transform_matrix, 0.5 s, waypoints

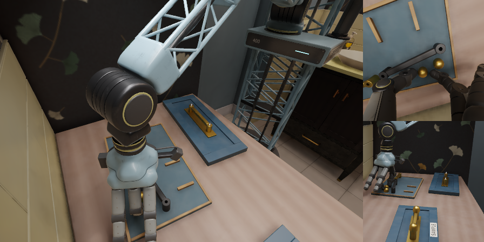R 951 118 31, 0 0 -100, 59 81 0, 31, tips 0 -28 175, 30 125 157, 0 26 178, -30 122 160. Base. Camera 1058 355 461, -56 -55 -61, -73 68 5
matrix: -0.810 0.586 -0.004 0.951 0.586 0.810 0.002 0.118 0.004 0.000 -1.000 0.031; gripper: 0.031; thumb: 0.000 -0.028 0.175; index: 0.030 0.125 0.157; middle: 0.000 0.026 0.178; ring: -0.030 0.122 0.160
base: 0.000 0.000 0.000

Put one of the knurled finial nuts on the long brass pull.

gripper: 0.017; thumb: 0.000 -0.022 0.175; index: 0.030 0.125 0.156; middle: 0.000 0.019 0.178; ring: -0.030 0.125 0.157
